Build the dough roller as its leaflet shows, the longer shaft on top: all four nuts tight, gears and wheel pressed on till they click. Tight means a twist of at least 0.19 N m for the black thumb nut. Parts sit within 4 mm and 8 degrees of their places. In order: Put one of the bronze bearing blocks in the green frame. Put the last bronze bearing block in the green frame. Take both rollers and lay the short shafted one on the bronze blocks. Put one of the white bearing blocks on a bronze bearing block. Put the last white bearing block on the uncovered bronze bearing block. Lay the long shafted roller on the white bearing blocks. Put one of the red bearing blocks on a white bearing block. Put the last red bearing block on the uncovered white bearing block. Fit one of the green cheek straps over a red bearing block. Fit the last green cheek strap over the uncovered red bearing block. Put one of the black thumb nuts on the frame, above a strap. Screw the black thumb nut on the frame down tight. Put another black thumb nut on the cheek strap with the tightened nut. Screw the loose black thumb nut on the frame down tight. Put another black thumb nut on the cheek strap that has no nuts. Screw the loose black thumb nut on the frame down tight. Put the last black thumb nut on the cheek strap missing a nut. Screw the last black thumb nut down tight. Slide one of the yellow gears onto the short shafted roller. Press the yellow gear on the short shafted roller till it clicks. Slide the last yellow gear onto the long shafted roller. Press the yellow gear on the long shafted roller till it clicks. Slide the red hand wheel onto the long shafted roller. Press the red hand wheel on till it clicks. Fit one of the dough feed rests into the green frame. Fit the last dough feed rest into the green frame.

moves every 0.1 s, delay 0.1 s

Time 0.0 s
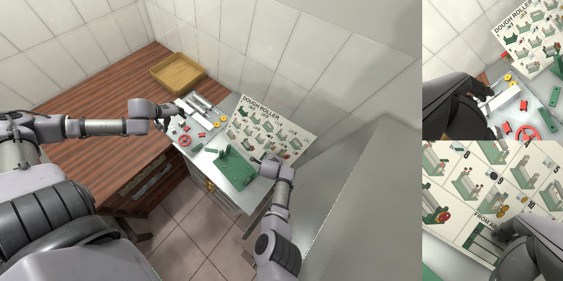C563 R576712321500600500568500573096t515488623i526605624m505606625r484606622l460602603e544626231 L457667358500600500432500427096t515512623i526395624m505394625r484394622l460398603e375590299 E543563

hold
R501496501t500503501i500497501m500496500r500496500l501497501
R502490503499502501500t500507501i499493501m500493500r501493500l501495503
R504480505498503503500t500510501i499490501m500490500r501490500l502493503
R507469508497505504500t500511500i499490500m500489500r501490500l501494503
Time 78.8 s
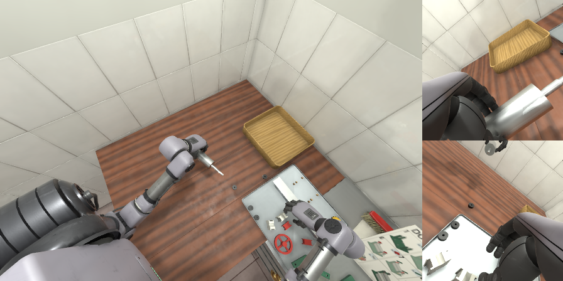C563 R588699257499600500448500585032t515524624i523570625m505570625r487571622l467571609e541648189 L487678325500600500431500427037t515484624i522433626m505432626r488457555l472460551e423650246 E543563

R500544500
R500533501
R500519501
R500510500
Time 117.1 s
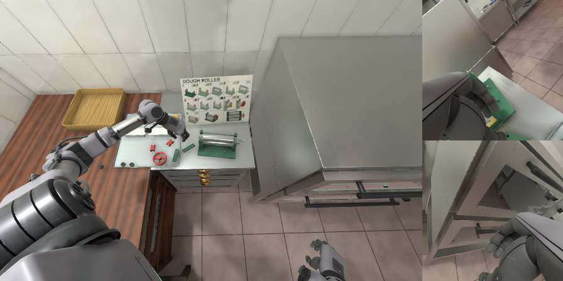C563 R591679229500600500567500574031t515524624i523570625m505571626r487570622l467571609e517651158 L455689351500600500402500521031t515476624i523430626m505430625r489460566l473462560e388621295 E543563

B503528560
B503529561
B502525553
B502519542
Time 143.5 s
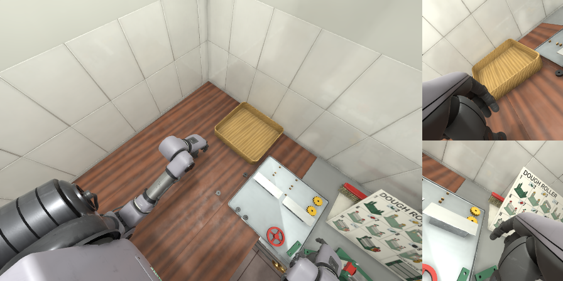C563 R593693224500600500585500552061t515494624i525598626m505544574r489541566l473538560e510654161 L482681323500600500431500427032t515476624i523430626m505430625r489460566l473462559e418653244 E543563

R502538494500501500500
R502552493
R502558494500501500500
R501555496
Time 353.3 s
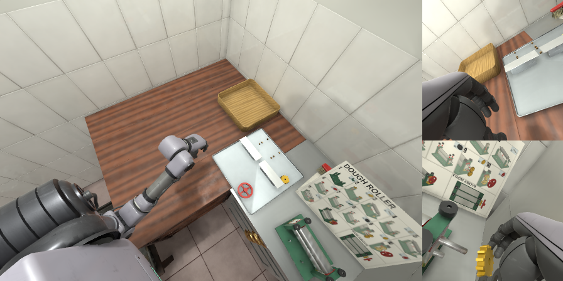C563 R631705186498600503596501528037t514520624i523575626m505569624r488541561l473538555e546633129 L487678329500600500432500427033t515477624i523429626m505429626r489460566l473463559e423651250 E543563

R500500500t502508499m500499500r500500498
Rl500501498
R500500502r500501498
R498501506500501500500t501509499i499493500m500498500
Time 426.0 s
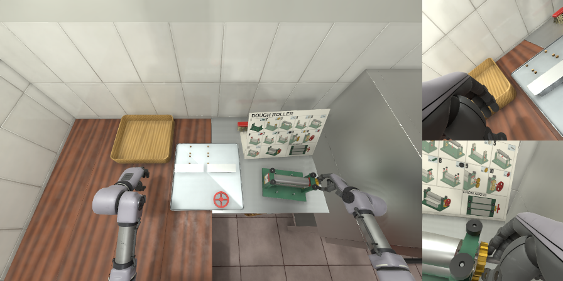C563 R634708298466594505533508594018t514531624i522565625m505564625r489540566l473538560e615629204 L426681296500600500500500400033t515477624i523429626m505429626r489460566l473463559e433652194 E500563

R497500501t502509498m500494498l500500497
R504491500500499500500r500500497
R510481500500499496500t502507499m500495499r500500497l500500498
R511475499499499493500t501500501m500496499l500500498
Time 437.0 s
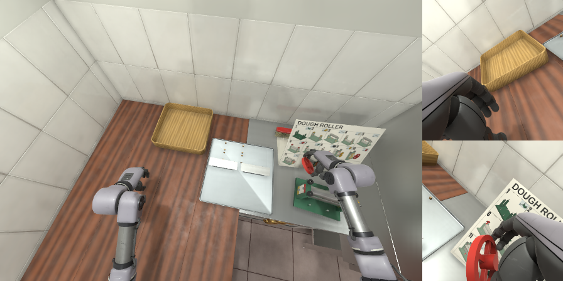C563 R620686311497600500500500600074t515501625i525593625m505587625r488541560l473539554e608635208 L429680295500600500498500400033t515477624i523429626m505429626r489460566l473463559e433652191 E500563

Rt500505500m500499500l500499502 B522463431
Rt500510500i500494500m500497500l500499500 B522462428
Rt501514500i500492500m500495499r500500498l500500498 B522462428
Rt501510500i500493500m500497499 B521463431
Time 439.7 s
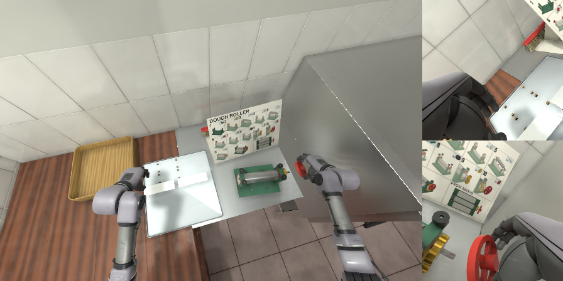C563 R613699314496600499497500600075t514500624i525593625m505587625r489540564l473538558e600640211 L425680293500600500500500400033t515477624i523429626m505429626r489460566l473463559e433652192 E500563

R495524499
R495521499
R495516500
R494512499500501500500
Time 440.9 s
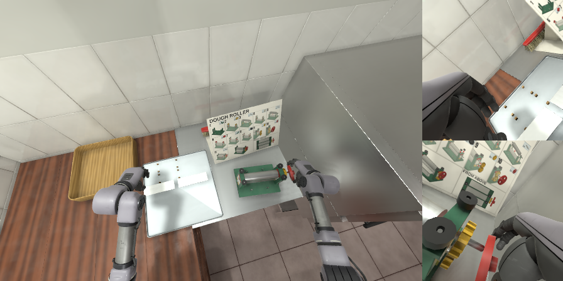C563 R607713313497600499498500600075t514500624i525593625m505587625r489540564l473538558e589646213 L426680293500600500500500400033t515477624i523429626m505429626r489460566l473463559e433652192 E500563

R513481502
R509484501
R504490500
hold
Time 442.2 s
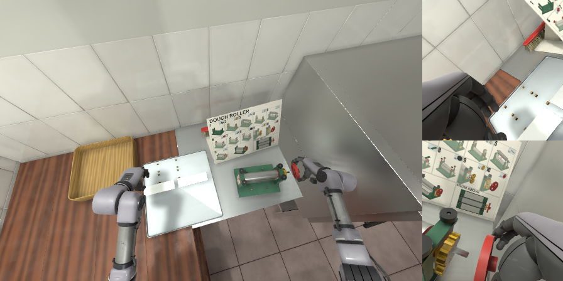C563 R609707313475597496498504600075t514500624i525593625m505587625r489540564l473538558e600640215 L426680293500600500500500400033t515477624i523429626m505429626r489460566l473463559e433652192 E500563

R494501500498500517500
R493500500498500513500
R494501498
R496501499500500502500
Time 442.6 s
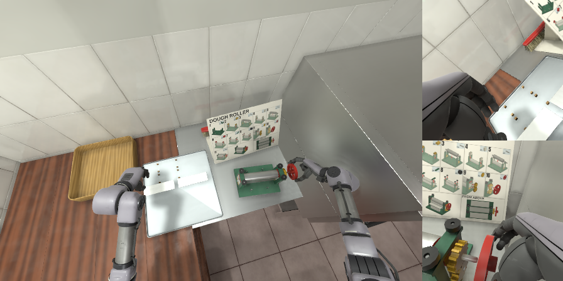C563 R606707313454588493497506600075t514500624i525593625m505587625r489540564l473538558e603637220 L426680293500600500500500400033t515477624i523429626m505429626r489460566l473463559e433652192 E500563

R498501499500500501500t502503501
hold
hold
hold
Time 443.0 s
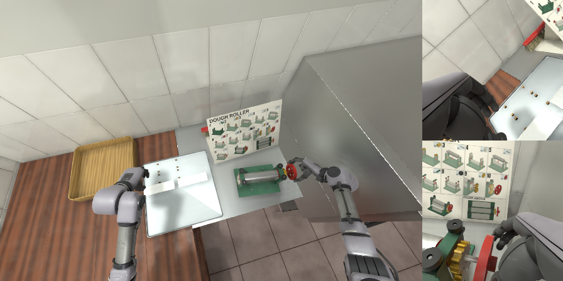C563 R605707313453588493497506600075t515500624i525593625m505587625r489540564l473538558e603637220 L426680293500600500500500400033t515477624i523429626m505429626r489460566l473463559e433652192 E500563

R499500500
R498501500500499500500t499502500i500497501
R497501500
R496500500
R496500499t500505500m500499500
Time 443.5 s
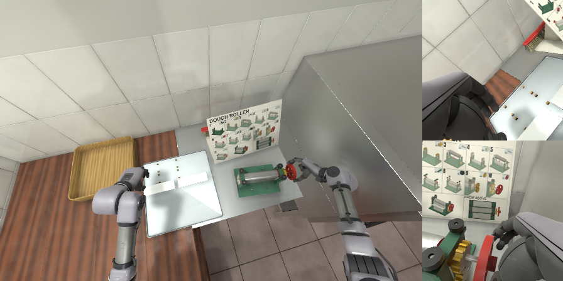C563 R605708313453588492496506600075t515500624i525593625m505587625r489540564l473538558e602637221 L426680293500600500500500400033t515477624i523429626m505429626r489460566l473463559e433652192 E500563

R497500499t501506500i500496500r500500499l500500499
R498500500r500501498l500500498
Rt501504500
Rt501503501
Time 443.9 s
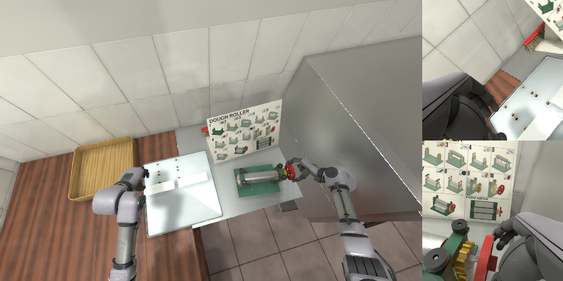C563 R603708312453588492496506600074t514501624i525593625m505587625r489540564l473538557e602638220 L426680293500600500500500400033t515477624i523429626m505429626r489460566l473463559e433652192 E500563

Ri500496501m500501500
Rt500503501r500500501l500500501
R499500500t500503500i500497500
R498500500t500504500
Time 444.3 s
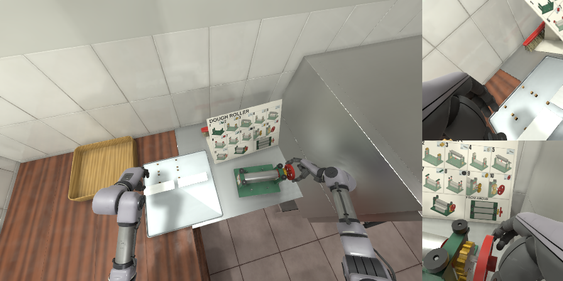C563 R603708312453588492496506600075t515500625i525593625m505587625r489541562l473538556e602638220 L426680293500600500500500400033t515477624i523429626m505429626r489460566l473463559e433652192 E500563

R497500499t501509500i500495500m500498500r500500499
R497499499t501507501r500500498l500501498
R497499500t501505501i500495501m500499500
R498500500t501503501i500496501
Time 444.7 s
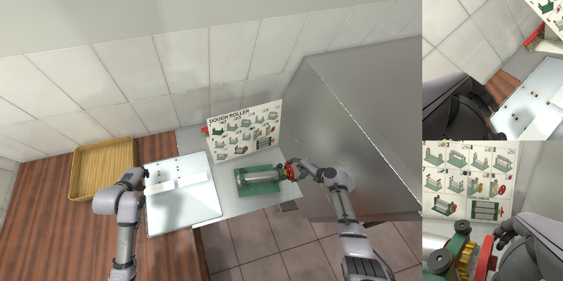C563 R602708312453588492496507600073t514501624i525593625m505586625r489541562l473538556e602638219 L426680293500600500500500400033t515477624i523429626m505429626r489460566l473463559e433652192 E500563

R499500500t501503500m500501500
Rt501503500r500500501l500499501
Rt500504500
hold
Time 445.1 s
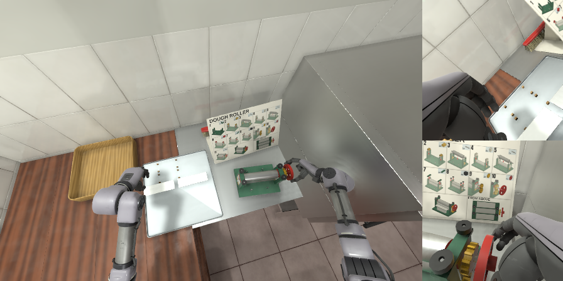C563 R601708312453588492496506600074t515501624i525593625m505586625r489541561l473539555e601639219 L426680293500600500500500400033t515477624i523429626m505429626r489460566l473463559e433652192 E500563

R500500500t500503500i500497500
Rt500501500i500499500
Rt500499500i500501500
Rm500501500
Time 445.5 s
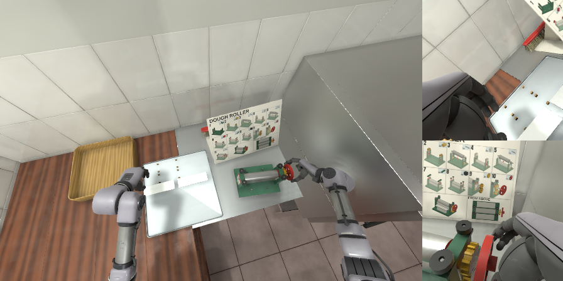C563 R601708312453588492496506600074t514500624i525593625m505587625r489541562l473538556e601639219 L426680293500600500500500400033t515477624i523429626m505429626r489460566l473463559e433652192 E500563

Rt501499500i500501500m500502500
Rt501499500i500501500
Rt500497500i500503500m500504500
Rt500493500i501506500m500509500r500500501l500500501
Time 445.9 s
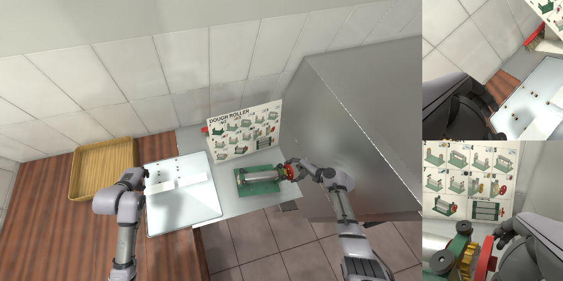C563 R601708312453588492496506600077t515499624i525594625m505588625r489541562l473538556e601639219 L426680293500600500500500400033t515477624i523429626m505429626r489460566l473463559e433652192 E500563

Rt500493500i501507500m500513500r500499502l500500502
Rt500496500i500504500m500510500r500499503l500500503
hold
Ri500499500r500500502
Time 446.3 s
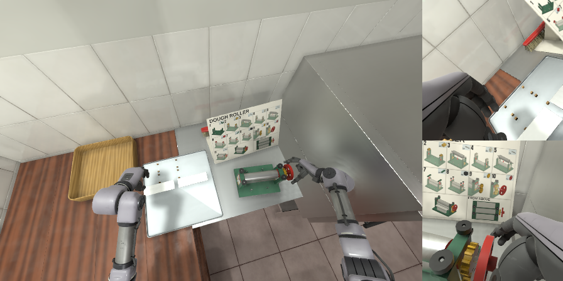C563 R601708312453588492496506600095t514491624i526602625m505600625r489540564l473538558e601639219 L426680293500600500500500400033t515477624i523429626m505429626r489460566l473463559e433652192 E500563

hold
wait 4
R503500500
R507500501
R512500502
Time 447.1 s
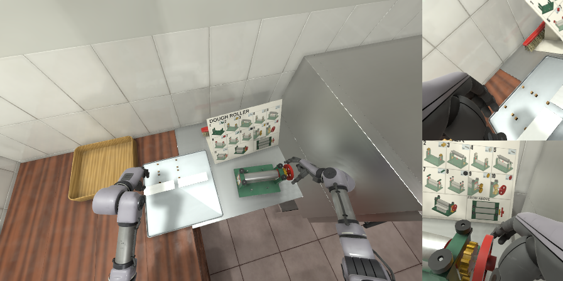C563 R602708312453588492496506600094t515492624i525601625m505601625r489540566l473538559e601638219 L426680293500600500500500400033t515477624i523429626m505429626r489460566l473463559e433652192 E500563

R515499501500500499500
R513499496501499495500
R510500489503497491500
R506501480504496486500
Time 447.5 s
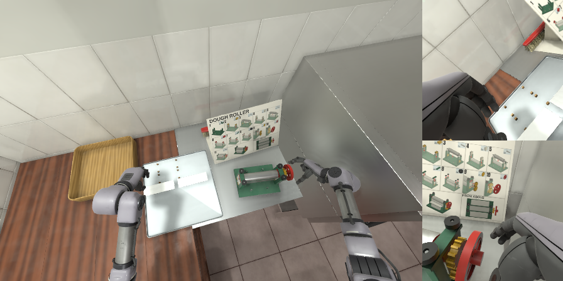C563 R608707311457590493495506600094t515492624i525601625m505601625r489540566l473538559e603637220 L426680293500600500500500400033t515477624i523429626m505429626r489460566l473463559e433652192 E500563

R504500475505495482500
R500500476505495483500
R497499481504496486500
R494500488502498491500
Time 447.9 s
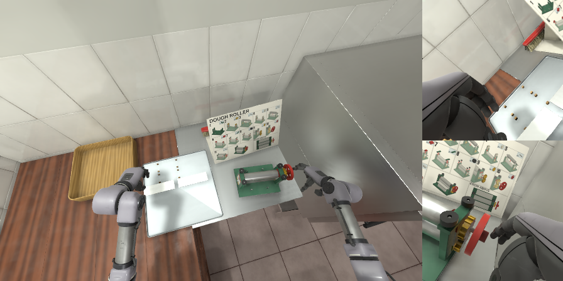C563 R610708302481598497488501599094t515492624i525601625m505601625r489540566l473538559e605637205 L426680293500600500500500400033t515477624i523429626m505429626r489460566l473463559e433652192 E500563

R491501494501499496500
R490501498
R488502499
R486502499
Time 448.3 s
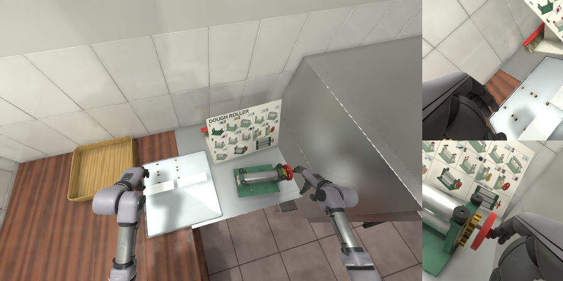C563 R608708300488599499488500599094t515492624i525601625m505601625r489540566l473538559e603638200 L426680293500600500500500400033t515477624i523429626m505429626r489460566l473463559e433652192 E500563

R485503498
R486503498
R485504498
hold
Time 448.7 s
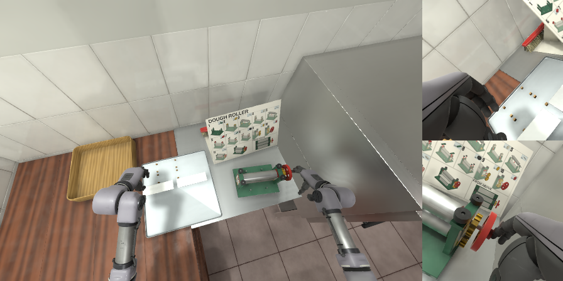C563 R607708300489599499491500600094t515492624i525601625m505601625r489540566l473538559e601639199 L426680293500600500500500400033t515477624i523429626m505429626r489460566l473463559e433652192 E500563

hold
R486504498499495503500
hold
Ri500501500
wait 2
R490503499
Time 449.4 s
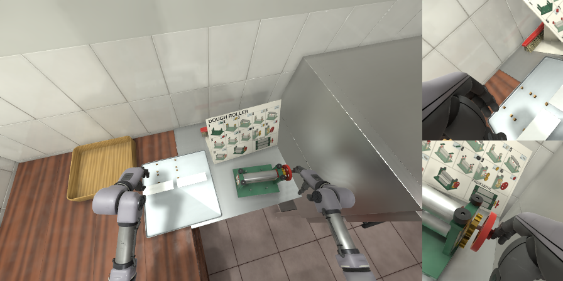C563 R607708300488599500492499600094t515492624i525600626m505601625r489540566l473538559e601639198 L426680293500600500500500400033t515477624i523429626m505429626r489460566l473463559e433652192 E500563

R496501500i500502500
R503497501
R509490502
R510476502i500502499
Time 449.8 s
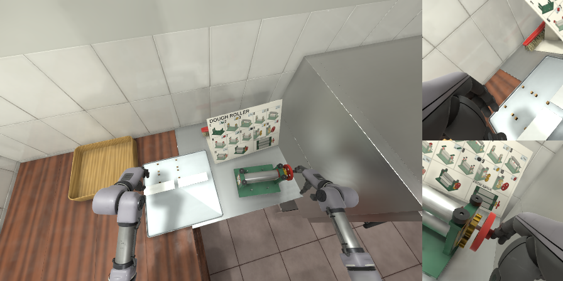C563 R609707300487599499489500599094t515492624i525601626m505601625r489540566l473538559e604638199 L425680293500600500500500400033t515477624i523429626m505429626r489460566l473463559e433652192 E500563

R507466501i500500499
R502469500i500499500
R500479500
R500488500
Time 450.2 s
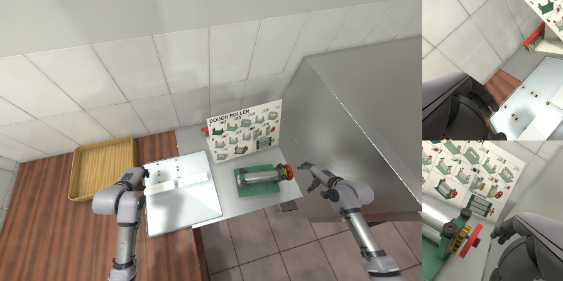C563 R611694300487599498487500599094t515492624i526601625m505601625r489540566l473538559e613630198 L426680293500600500500500400033t515477624i523429626m505429626r489460566l473463559e433652192 E500563

hold
hold
hold
R499500500498495499500t500502500i500498500m500498500
R498499500496489497500t500505500i500495500m500495500
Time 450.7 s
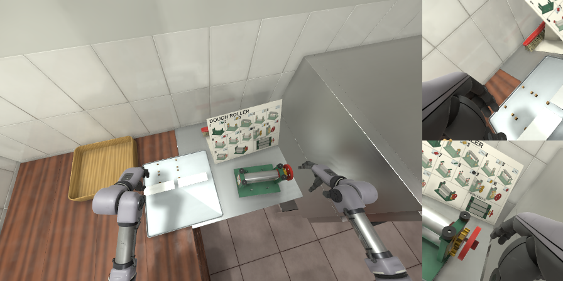C563 R611692300486599498487500599094t515492624i525601626m505601625r489540566l473538559e615628198 L426680293500600500500500400033t515477624i523429626m505429626r489460566l473463559e433652192 E500563

R497498501493482495500t500508500i499492500m500492500
R496497500490475493500t500510500i499490500m500490500
R495497500489470491500t500511500i499490500m500489500
R494497500488469491500t500511500i499490500m500489500
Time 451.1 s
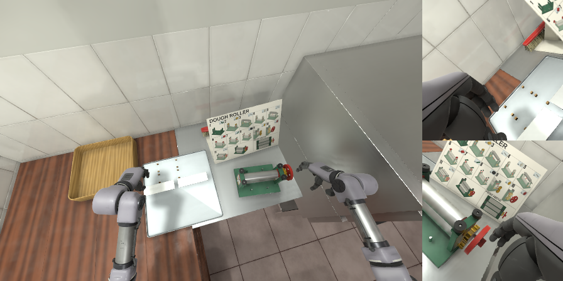C563 R610692300496599486462511592078t515500624i525592626m505594625r489540566l473538559e614630205 L426680293500600500500500400033t515477624i523429626m505429626r489460566l473463559e433652192 E500563

R494497499488469491500t500512500i499489500m500489500
R494497499489468490500t500511500i499489500m500489500
R494498498491468488500t500510500i499489500m500488500
R492498497493469487500t500510500i499489500m500488500
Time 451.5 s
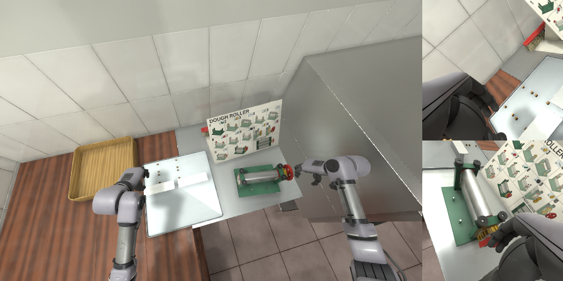C563 R609690299520594474428532562051t515514624i523579626m505580625r489540566l473538559e604637220 L426680293500600500500500400033t515477624i523429626m505429626r489460566l473463559e433652192 E500563

R493498496495469485500t500509500i499494500m500489500
R493498496497468484500t500509500i499494500m500495500
R494498495498468484500t500503500i500496500m500497500
R494498494499468484500t500504500
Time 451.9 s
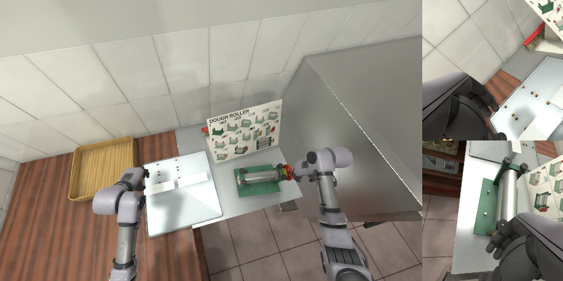C563 R607689298549586484417552521028t515525625i522569626m505567625r489540566l473538559e589644226 L426680293500600500500500400033t515477624i523429626m505429626r489460566l473463559e433652192 E500563

R495499493500468484500t501506499i500495499m500495499
R495499493502469485500t500501500i500499500m500499500
R496499493505469486500t500501500
R497499493507468487500t500498500
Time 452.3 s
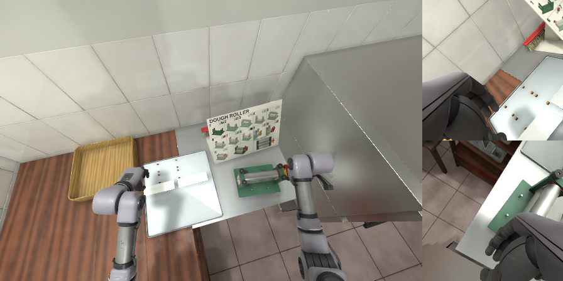C563 R605688296568572513430569484019t515530624i522564625m505563625r489540566l473538559e576650221 L426680293500600500500500400033t515477624i523429626m505429626r489460566l473463559e433652192 E500563

R497499493509468488500
R498499493510468488500
R499499494510470489500
R499499494509472490500
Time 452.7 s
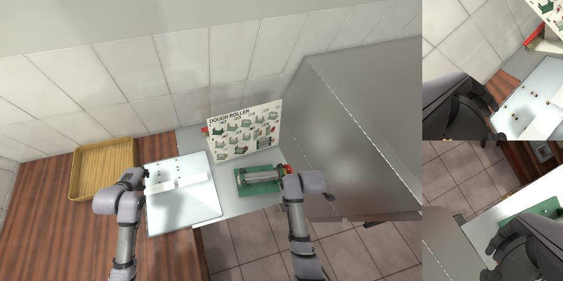C563 R604687295564555553456583467022t515528624i522565626m505565625r489540566l473538559e570652204 L426680293500600500500500400033t515477624i523429626m505429626r489460566l473463559e433652192 E500563

R499499496507478492500
R500499498505486495500
R500500499502493498500
hold
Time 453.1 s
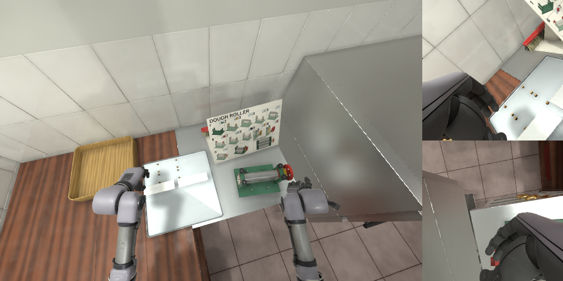C563 R603686294548541577478591465022t515528624i522565626m505565625r489540566l473538559e573650190 L425680293500600500500500400033t515477624i523429626m505429626r489460566l473463559e433652192 E500563

hold
hold
hold
B498502506
B493506516
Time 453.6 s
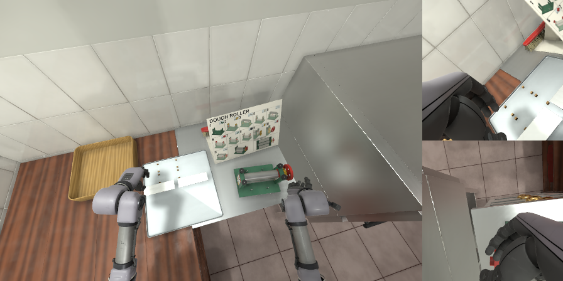C563 R603686294547541578479591465022t515528624i522565626m505565625r489540566l473538559e573650189 L426680293500600500500500400033t515477624i523429626m505429626r489460566l473463559e433652192 E500563

B488511528
B484515538
R499500500 B480518549
B476521557
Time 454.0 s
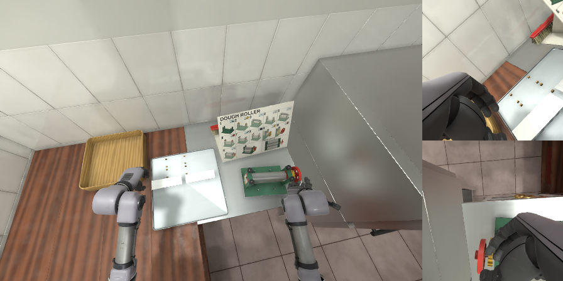C563 R603684295546541579479591465022t515528624i522565626m505565625r489540566l473538559e575649189 L426678292500600500502500400033t515477624i523429626m505429626r489460566l473463559e435651190 E500563

B473524564
B471526569
B469527574
B467528578
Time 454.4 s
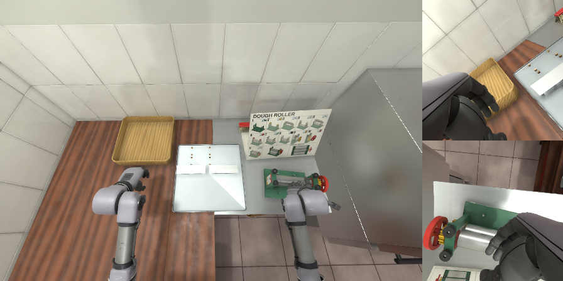C564 R595690291546541579479591464022t515528624i522565626m505565625r489540566l473538559e567654185 L418684287500600500502500400033t515477624i523429626m505429626r489460566l473463559e427656185 E500563

B466528579
B467527577
B467527576
B470526570
